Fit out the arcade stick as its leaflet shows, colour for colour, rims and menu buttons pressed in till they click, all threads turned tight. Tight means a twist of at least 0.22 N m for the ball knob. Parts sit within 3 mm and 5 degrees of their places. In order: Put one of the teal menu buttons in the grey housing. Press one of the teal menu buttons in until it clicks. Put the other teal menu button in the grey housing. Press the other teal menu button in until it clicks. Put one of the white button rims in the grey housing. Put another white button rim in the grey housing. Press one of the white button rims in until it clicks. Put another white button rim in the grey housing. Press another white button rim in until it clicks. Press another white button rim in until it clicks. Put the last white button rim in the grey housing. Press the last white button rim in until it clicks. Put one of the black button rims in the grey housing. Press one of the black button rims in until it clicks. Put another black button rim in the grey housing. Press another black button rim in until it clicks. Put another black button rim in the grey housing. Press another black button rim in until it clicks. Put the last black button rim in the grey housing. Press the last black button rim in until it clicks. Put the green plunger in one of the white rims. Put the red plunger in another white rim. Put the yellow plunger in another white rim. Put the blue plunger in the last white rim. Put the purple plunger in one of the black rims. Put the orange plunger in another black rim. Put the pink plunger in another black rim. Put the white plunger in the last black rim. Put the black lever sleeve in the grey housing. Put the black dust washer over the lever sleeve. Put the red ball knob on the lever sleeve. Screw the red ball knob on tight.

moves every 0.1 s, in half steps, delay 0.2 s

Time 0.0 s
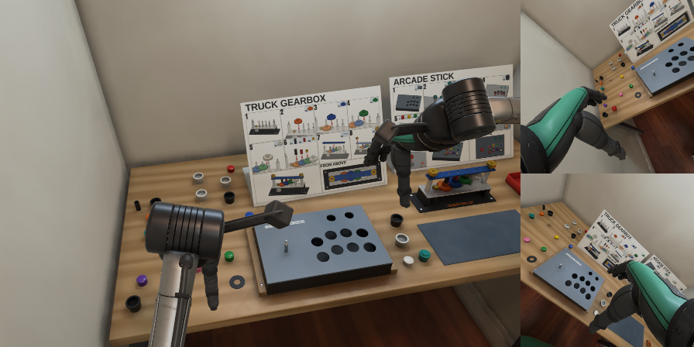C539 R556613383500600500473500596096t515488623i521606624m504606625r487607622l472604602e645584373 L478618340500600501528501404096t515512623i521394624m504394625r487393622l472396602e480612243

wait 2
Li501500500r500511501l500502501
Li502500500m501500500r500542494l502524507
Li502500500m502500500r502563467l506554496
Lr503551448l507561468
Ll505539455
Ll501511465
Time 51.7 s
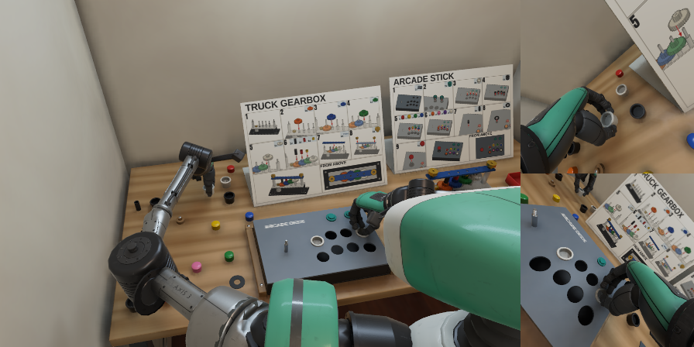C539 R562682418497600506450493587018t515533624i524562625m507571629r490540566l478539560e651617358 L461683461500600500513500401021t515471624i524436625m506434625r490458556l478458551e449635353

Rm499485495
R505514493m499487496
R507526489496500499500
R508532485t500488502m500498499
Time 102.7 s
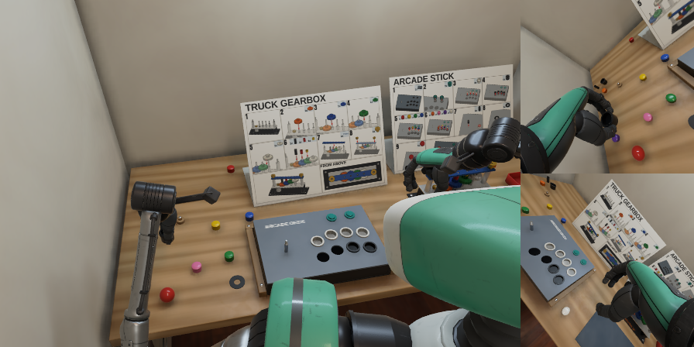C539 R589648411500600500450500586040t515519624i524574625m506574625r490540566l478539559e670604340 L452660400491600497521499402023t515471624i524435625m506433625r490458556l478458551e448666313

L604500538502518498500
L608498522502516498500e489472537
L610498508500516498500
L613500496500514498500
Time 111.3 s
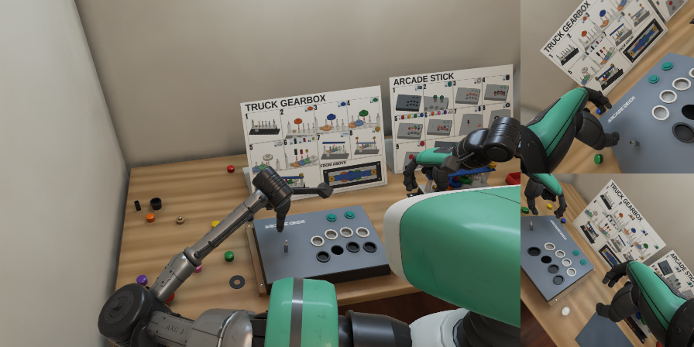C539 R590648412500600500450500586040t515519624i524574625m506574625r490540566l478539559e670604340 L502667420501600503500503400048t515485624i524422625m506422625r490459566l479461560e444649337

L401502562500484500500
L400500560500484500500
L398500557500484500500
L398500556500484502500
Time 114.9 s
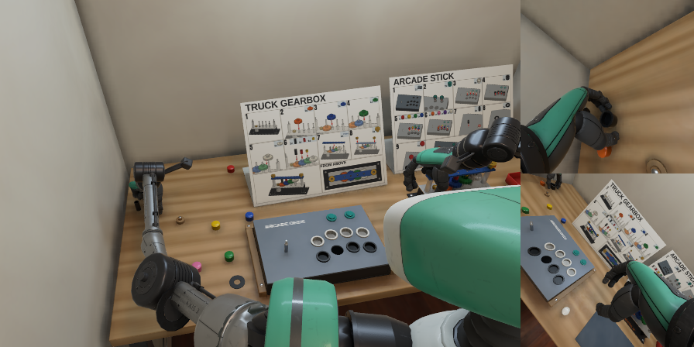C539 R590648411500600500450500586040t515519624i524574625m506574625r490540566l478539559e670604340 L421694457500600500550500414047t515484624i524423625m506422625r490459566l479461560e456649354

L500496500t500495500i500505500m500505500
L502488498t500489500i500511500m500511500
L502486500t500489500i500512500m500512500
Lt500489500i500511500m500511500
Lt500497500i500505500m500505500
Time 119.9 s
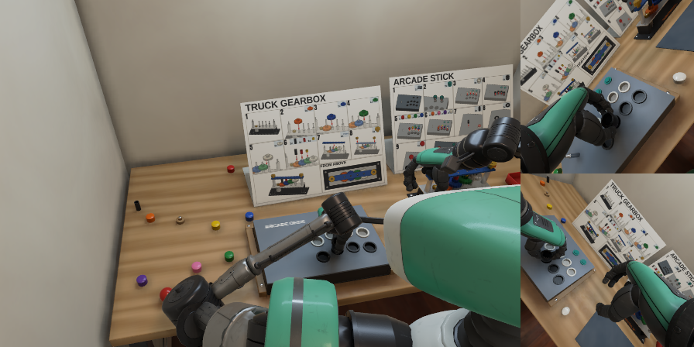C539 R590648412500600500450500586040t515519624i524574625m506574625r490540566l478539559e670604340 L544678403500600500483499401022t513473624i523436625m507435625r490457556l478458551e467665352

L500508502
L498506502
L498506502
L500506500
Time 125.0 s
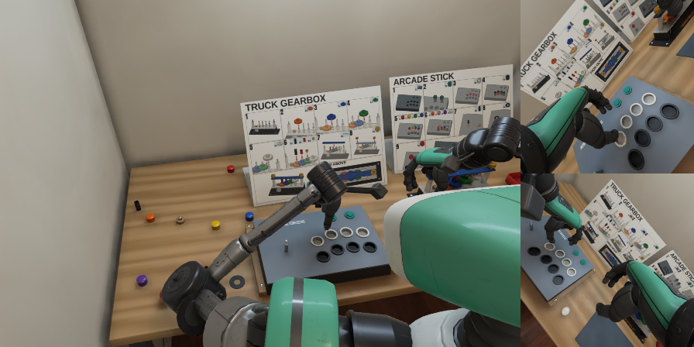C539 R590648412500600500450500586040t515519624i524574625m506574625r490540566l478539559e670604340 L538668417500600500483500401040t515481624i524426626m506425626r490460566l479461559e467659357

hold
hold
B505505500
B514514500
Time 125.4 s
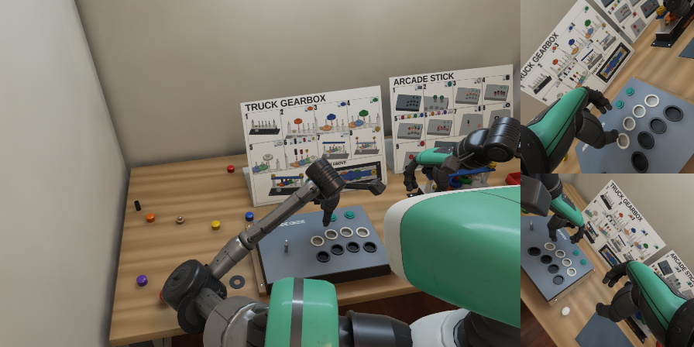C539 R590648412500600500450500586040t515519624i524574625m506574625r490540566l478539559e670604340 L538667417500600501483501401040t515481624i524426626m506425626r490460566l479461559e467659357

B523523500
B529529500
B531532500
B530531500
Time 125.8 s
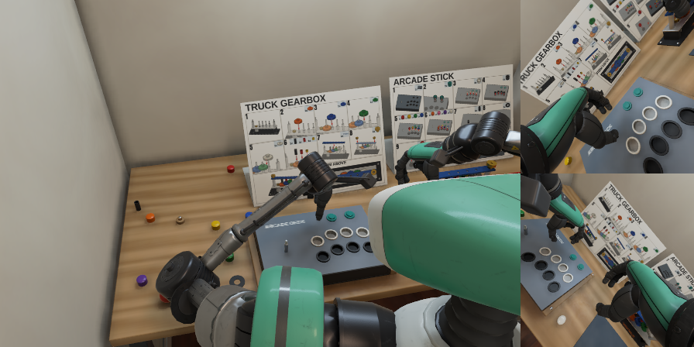C539 R581648423500600500450500586040t515519624i524574625m506574625r490540566l478539559e663604349 L529668429500600501483501401040t515481624i524426626m506425626r490460566l479461559e459660366

B525526500
B518518500
hold
hold
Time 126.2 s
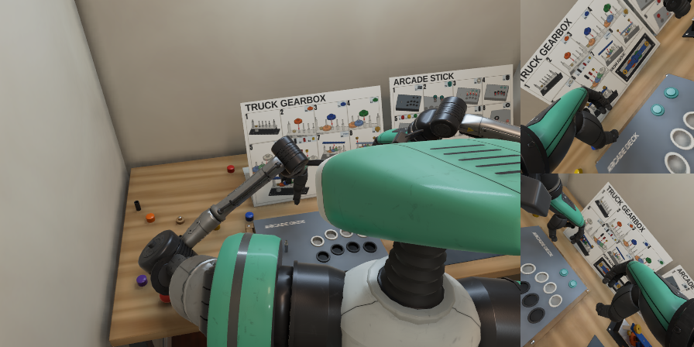C539 R572648434500600500450501586040t515519624i524574625m506574625r490540566l478539559e653604361 L520668439500600500483500401040t515481624i524426626m506425626r490460566l479461559e450659378

hold
hold
hold
hold
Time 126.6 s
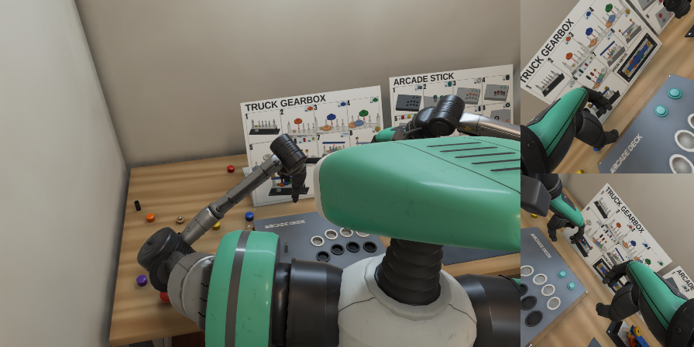C539 R573647433500600500450500586040t515519624i524574625m506574625r490540566l478539559e653604361 L521667438500600501483501401040t515481624i524426626m506425626r490460566l479461559e450659379

hold
hold
hold
hold
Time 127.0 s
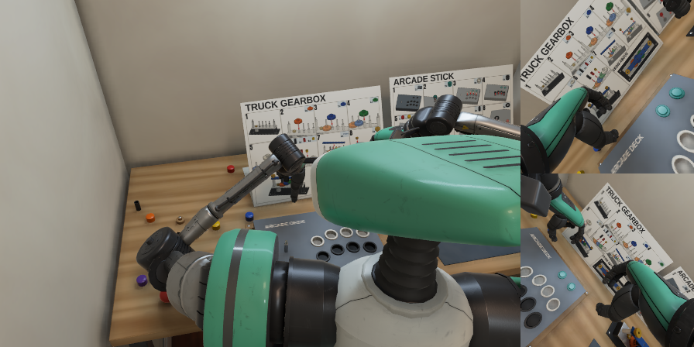C539 R573648433500600500450500586040t515519624i524574625m506574625r490540566l478539559e653604362 L521667439500600501483501401040t515481624i524426626m506425626r490460566l479461559e450660379

hold
R478508495500496500500 L481498510500498500500
R455516488500492500500 L460494517500494500500
R426526478500488500500 L434492528500490500500
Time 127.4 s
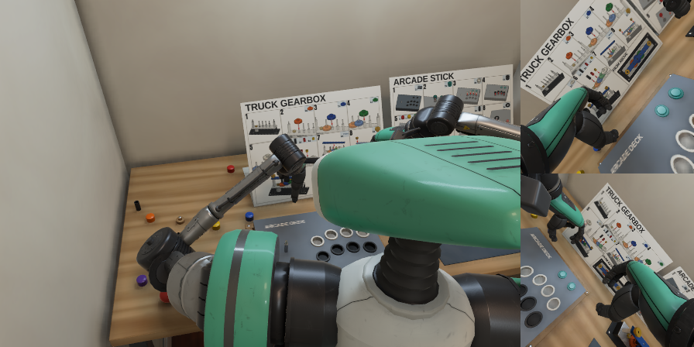C539 R570649432500600500448500585040t515519624i524574625m506574625r490540566l478539559e653604362 L519667440500600501484501401040t515481624i524426626m506425626r490460566l479461559e449659378

R409532474500486500500 L417492536500488500500
R399536473500486500500 L408490543500488500500
R399538473500484500500e442498547 L406490542500488500500
R399538473500484500500 L406490542500488500500
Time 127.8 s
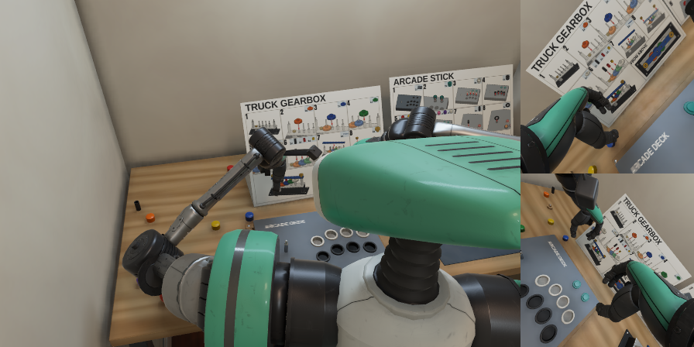C539 R551655427500600500440500580040t515519624i524574625m506574625r490540566l478539559e644605370 L502665447500600500492500400040t515481624i524426626m506425626r490460566l479461559e442656374

R399538473500484500500 L406488542500486500500
R399538471500484502500 L406490542500486502500
R399536473502484502500 L406490542500488502500
R399536473502484502500 L406490542500488500500
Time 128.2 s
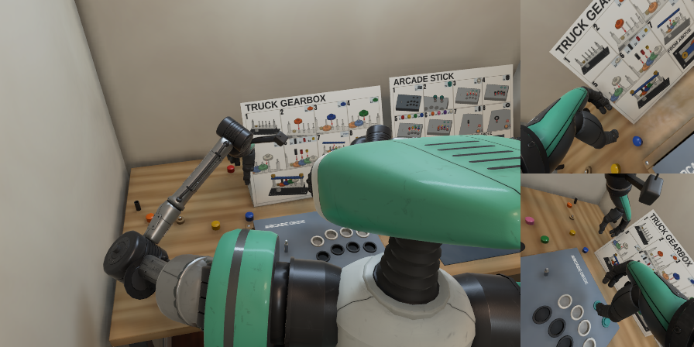C539 R530663422500600499431501572040t515519624i524574625m506574625r490540566l478539559e630606380 L482663456500600500501500400040t515481624i524426626m506425626r490460566l479461559e436652370

R399536473502484500500 L406494542500488500500
R399536473500484500500 L410502541502488500500
R399536473500484500500 L417512538502488502500
R399538473500484502500 L440524525500490502500
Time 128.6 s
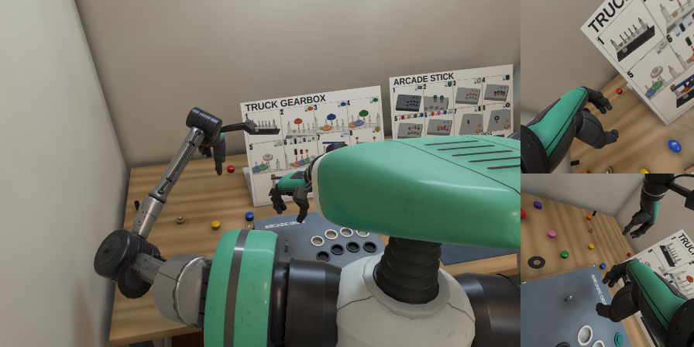C539 R509671416501600499423501564040t515519624i524574625m506574625r490540566l478539559e613610386 L463663465501600500510500400040t515481624i524426626m506425626r490460566l479461559e434649369

R401538473502484502500e414534509 L466530514
R403540473502486502500e417564505 L487522504502498500500
R407542474502488502500e420590498
R424544480502488502500e433592491
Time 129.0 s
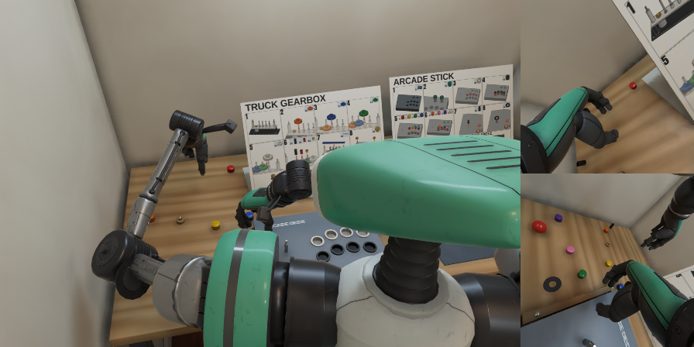C539 R490678411501600500417501556040t515519624i524574625m506574625r490540566l478539559e594618389 L456668468500600500513500401040t515481624i524426626m506425626r490460566l479461559e433649368

R447540487502490502500e453576486
R474534495e477552489 L502500500
R494524499
R502514500
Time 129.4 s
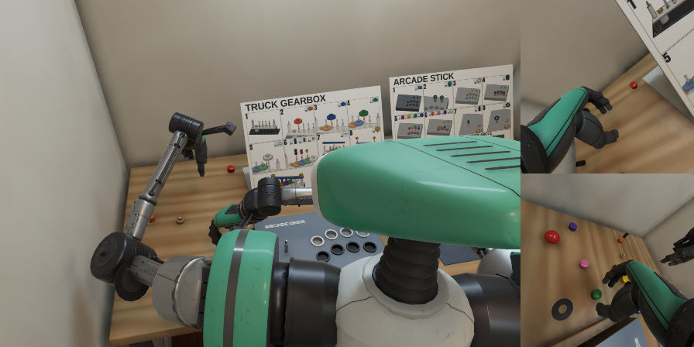C539 R478687408500600500413500550040t515519624i524574625m506574625r490540566l478539559e584633386 L456668468500600500513500401040t515481624i524426626m506425626r490460566l479461559e433649368

R502504500500500500500
R500500500
hold
hold
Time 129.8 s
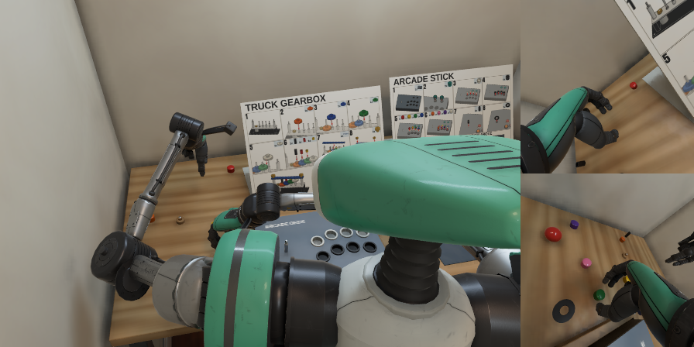C539 R478689408500600500413500550040t515519624i524574625m506574625r490540566l478539559e584634386 L456668468500600500513500401040t515481624i524426626m506425626r490460566l479461559e433649368

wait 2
R500510502
R499522504
R499528504e499520496
R500526502e499526494
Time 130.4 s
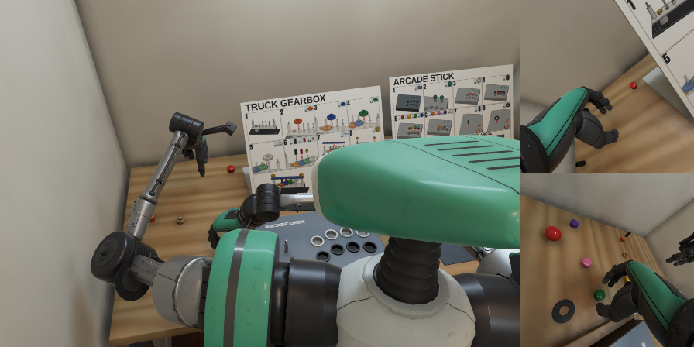C539 R478691408500600500413500550040t515519624i524574625m506574625r490540566l478539559e583635386 L456668468500600500513500401040t515481624i524426626m506425626r490460566l479461559e433649368

R500518500e501526494
R500512500e501522494
R502508500e500512498
Re500506498
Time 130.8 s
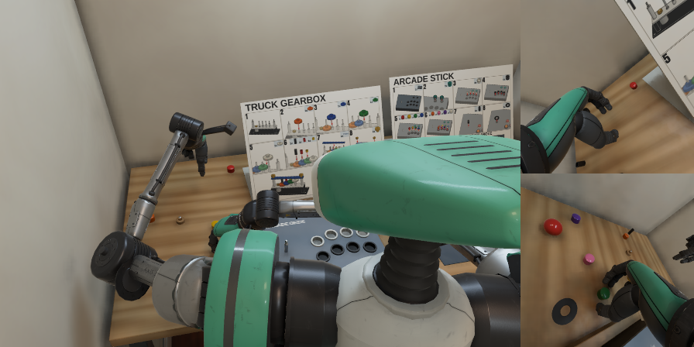C539 R478695409500600500413500550040t515519624i524574625m506574625r490540566l478539559e583640385 L456668468500600500513500401040t515481624i524426626m506425626r490460566l479461559e433649368

R500504500
hold
hold
hold
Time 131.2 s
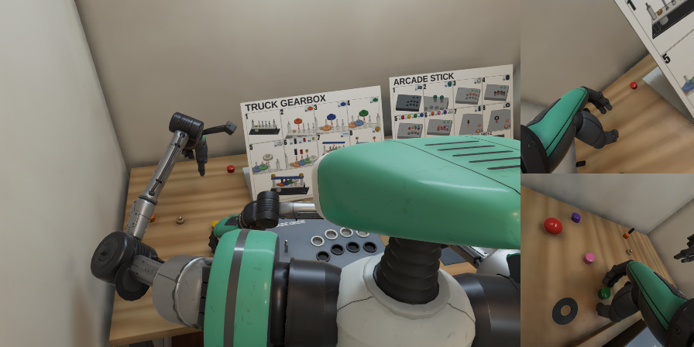C539 R478695409500600500413500550040t515519624i524574625m506574625r490540566l478539559e583641384 L456668468500600500513500401040t515481624i524426626m506425626r490460566l479461559e433649368

R502496500t500502500i500498500m500498500
R502490498t500508500i500492500m500492500
R500490500t500511500i500488500m500489500
R500494500t500511500i500488500m500488500
Rt500505500i500498500m500496500
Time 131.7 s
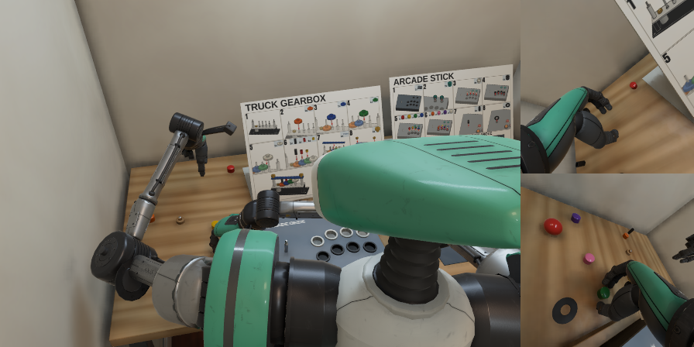C539 R478694409500600500413500550022t515528624i524565625m506566625r490540566l478539559e583640385 L456668468500600500513500401040t515481624i524426626m506425626r490460566l479461559e433649368

Rt501504499i500498499m500499499r500500499
Rt501509497i499496498m500498498r500500497l501500498
Rt501511496i499494498m500496498 L500500502
R500498500t501510497r500500497l501501497 L507506511500506500500
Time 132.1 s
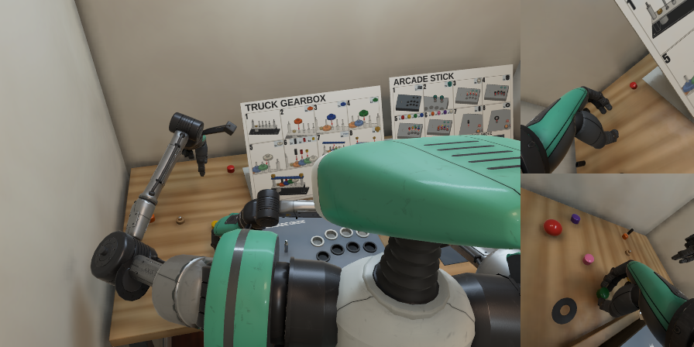C539 R478694409500600500413500550018t515530624i524564625m506563625r490540565l479539559e583640385 L456668468500600500513500401040t515481624i524426626m506425626r490460566l479461559e433649368

R500492500t501510497i499493498m499495498r500500497 L515514524500516500500
R502474500l500500498 L523524539500524500500
R504452499r500500497l500500498 L528530550500532500500
R518428500m500495499l500500498 L531532554500536500500
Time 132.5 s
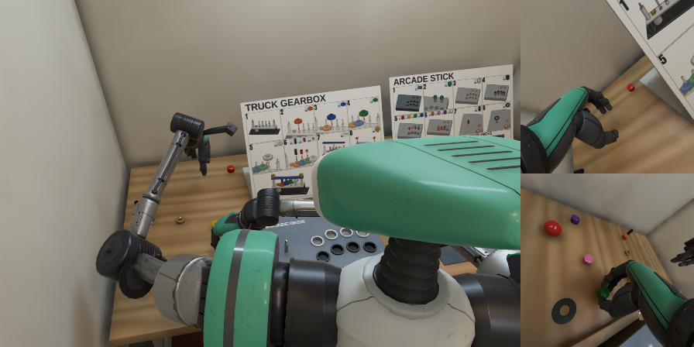C539 R478691409500600500413500550017t515531624i524563625m506563624r490540561l479540555e584639385 L460671474500600500500500400040t515481624i524426626m506425626r490460566l479461559e436651371

R536414503500502500500r500500497l500501498e536448517 L533532557500536500500
R562420506500510500500e558440518 L535532557502536500500
R584436509500520500500r499501498l500501498e575450512 L535534557502536500500
R597456510500524500500e586470505 L535534561502536500500
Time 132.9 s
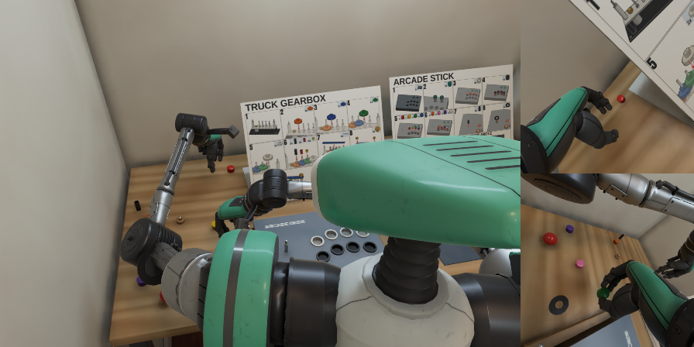C539 R485676409500600501415499553017t515531624i524563625m506562625r491540558l479541553e591630388 L465678484500600499477499403040t515481624i524426626m506425626r490460566l479461559e446651381

R605472511498526498500 L533536561502534500500
R609488512498524498500r500501499l500501499 L526530548502528502500
R611494514498522500500 L516520530502520502500
R611502512498520500500e594508476 L506514513502512500500
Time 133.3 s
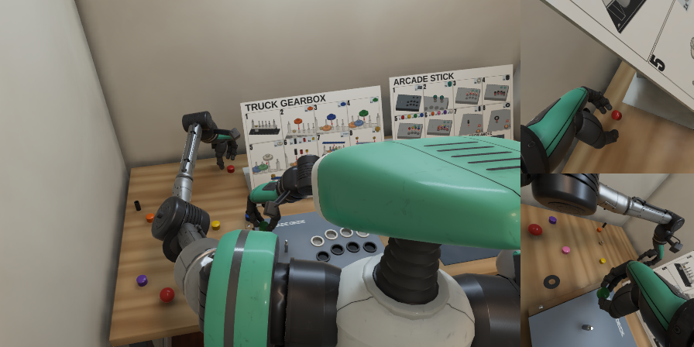C539 R506669412500600501425499567017t515531624i524563625m506562625r490541557l478541552e610625388 L472685496500600499455499411040t515481624i524426626m506425626r490460566l479461559e460645393

R610504510498520498500r500502499e591518469 L502512502
R610506510498522498500e587516465
R609508512500522498500
R609514512498520498500
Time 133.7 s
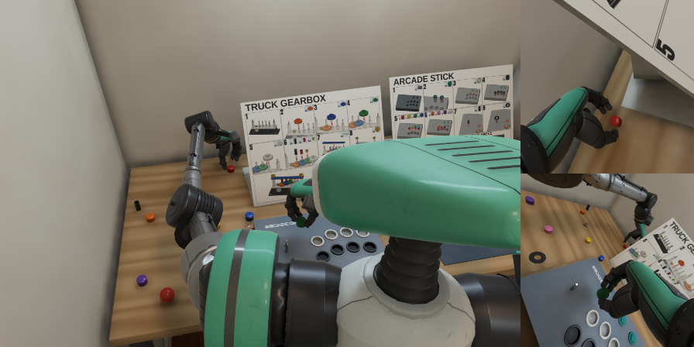C539 R532670415500600501438499578017t515531624i524563625m506562625r490543556l478542551e629627382 L473687497500600500450500413040t515481624i524426626m506425626r490460566l479461559e464643395

R603518511498520500500 L500500500
R582528508498516500500
R554534505500512498500
R526532503500508498500
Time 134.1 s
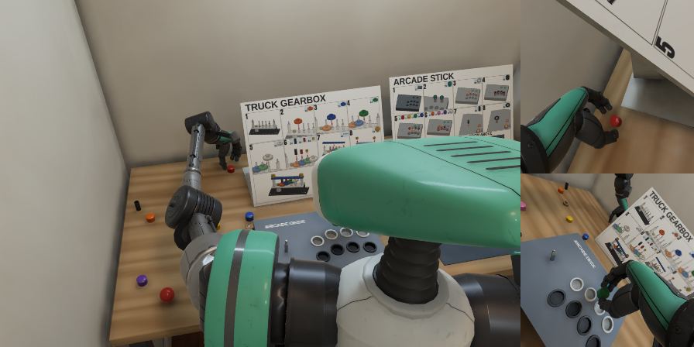C539 R551674417499600500448500585017t515531624i524563625m506562625r490543556l478542551e645629372 L473687497500600500450500413040t515481624i524426626m506425626r490460566l479461559e463644395

R508524501
R500514500
hold
hold
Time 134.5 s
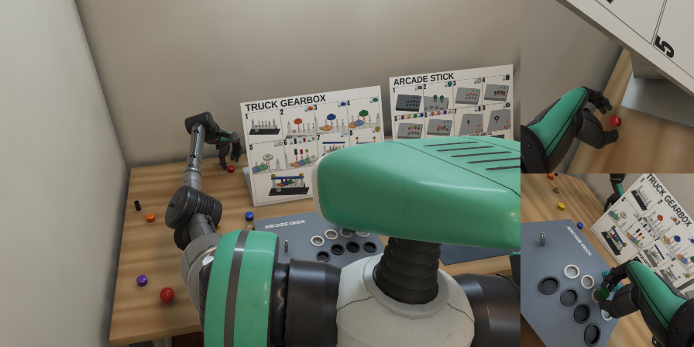C539 R553679417500600500450500587017t515531624i524563625m506562625r490543556l478542551e647631370 L473687498500600500450500413040t515481624i524426626m506425626r490460566l479461559e463644395

hold
R498498500
hold
hold
hold
